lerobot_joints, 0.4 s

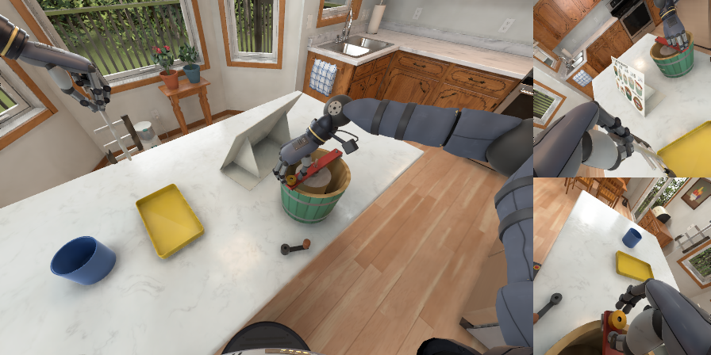R joints 95 38 -103 88 128 -60 -64, 520 -94 225, 0 0 -100, -21 98 0, 35, tips 15 22 124, 24 72 125, 7 72 125, -10 40 66, -22 39 60. L joints 98 57 -69 64 107 -89 -41, 595 391 428, 0 0 -100, -60 80 0, 0, tips 18 -38 124, 25 -50 126, 6 -55 125, -10 -43 56, -22 -42 51. Torso joints 874. Base. Head -2 48. Camera 129 -3 664, 67 -2 -74, -4 -100 0
{"right_j1.pos": 94.8, "right_j2.pos": 37.8, "right_j3.pos": -103.0, "right_j4.pos": 88.0, "right_j5.pos": 127.6, "right_j6.pos": -60.2, "right_j7.pos": -64.2, "right_grip.pos": 36, "right_thumb_x.pos": 15.2, "right_thumb_y.pos": 21.8, "right_thumb_z.pos": 124.4, "right_index_x.pos": 23.6, "right_index_y.pos": 71.6, "right_index_z.pos": 125.3, "right_middle_x.pos": 6.5, "right_middle_y.pos": 72.0, "right_middle_z.pos": 125.2, "right_ring_x.pos": -9.7, "right_ring_y.pos": 40.1, "right_ring_z.pos": 65.7, "right_little_x.pos": -21.7, "right_little_y.pos": 39.4, "right_little_z.pos": 59.5, "left_j1.pos": 97.6, "left_j2.pos": 56.7, "left_j3.pos": -68.7, "left_j4.pos": 63.6, "left_j5.pos": 107.2, "left_j6.pos": -89.5, "left_j7.pos": -41.1, "left_grip.pos": 0, "left_thumb_x.pos": 18.4, "left_thumb_y.pos": -38.0, "left_thumb_z.pos": 124.1, "left_index_x.pos": 24.8, "left_index_y.pos": -50.3, "left_index_z.pos": 125.6, "left_middle_x.pos": 5.5, "left_middle_y.pos": -54.6, "left_middle_z.pos": 125.2, "left_ring_x.pos": -10.3, "left_ring_y.pos": -42.9, "left_ring_z.pos": 56.0, "left_little_x.pos": -22.1, "left_little_y.pos": -42.0, "left_little_z.pos": 50.5, "t1.pos": 873.9, "forward.pos": 0.0, "left.pos": 0.0, "turn_left.pos": 0.0, "pan.pos": -2.1, "tilt.pos": 48.0}

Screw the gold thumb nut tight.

{"right_j1.pos": 91.5, "right_j2.pos": 21.7, "right_j3.pos": -98.9, "right_j4.pos": 66.6, "right_j5.pos": 129.2, "right_j6.pos": -95.0, "right_j7.pos": -109.0, "right_grip.pos": 37, "right_thumb_x.pos": 15.4, "right_thumb_y.pos": 21.8, "right_thumb_z.pos": 124.4, "right_index_x.pos": 23.6, "right_index_y.pos": 70.7, "right_index_z.pos": 125.3, "right_middle_x.pos": 6.6, "right_middle_y.pos": 72.3, "right_middle_z.pos": 125.9, "right_ring_x.pos": -9.8, "right_ring_y.pos": 40.1, "right_ring_z.pos": 65.9, "right_little_x.pos": -21.3, "right_little_y.pos": 39.3, "right_little_z.pos": 58.9, "left_j1.pos": 97.8, "left_j2.pos": 56.7, "left_j3.pos": -68.7, "left_j4.pos": 63.6, "left_j5.pos": 107.2, "left_j6.pos": -89.7, "left_j7.pos": -41.0, "left_grip.pos": 0, "left_thumb_x.pos": 18.8, "left_thumb_y.pos": -49.1, "left_thumb_z.pos": 120.5, "left_index_x.pos": 22.6, "left_index_y.pos": -44.7, "left_index_z.pos": 123.5, "left_middle_x.pos": 5.4, "left_middle_y.pos": -45.4, "left_middle_z.pos": 120.4, "left_ring_x.pos": -10.7, "left_ring_y.pos": -42.4, "left_ring_z.pos": 55.8, "left_little_x.pos": -21.7, "left_little_y.pos": -42.1, "left_little_z.pos": 50.4, "t1.pos": 872.2, "forward.pos": 0.0, "left.pos": 0.0, "turn_left.pos": 0.0, "pan.pos": -2.1, "tilt.pos": 48.0}
